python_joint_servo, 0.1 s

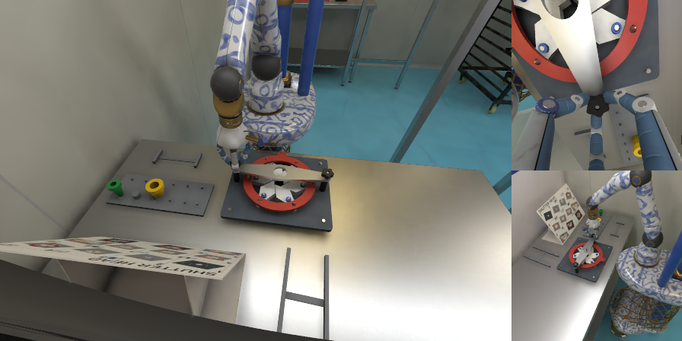R joints 2 16 -4 119 2 45 39, 439 -41 117, 0 0 -100, 69 -72 0, 26, tips 0 -20 145, 20 8 145, -19 10 146. Torso joints 559. Base. Camera 920 108 620, -67 -12 -73, -16 99 -1
arm.servo_j([0.041, 0.278, -0.076, 2.084, 0.031, 0.779, 0.674])
arm.gripper.move(0.026)
arm.move_thumb(0.000, -0.020, 0.145)
arm.move_index(0.020, 0.008, 0.145)
arm.move_middle(-0.019, 0.010, 0.146)
torso.move(0.559)
base.move(0.000, 0.000, 0.000)

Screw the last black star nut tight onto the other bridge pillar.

arm.servo_j([0.041, 0.278, -0.078, 2.082, 0.032, 0.782, 0.682])
arm.gripper.move(0.027)
arm.move_thumb(0.000, -0.021, 0.145)
arm.move_index(0.020, 0.009, 0.145)
arm.move_middle(-0.020, 0.010, 0.146)
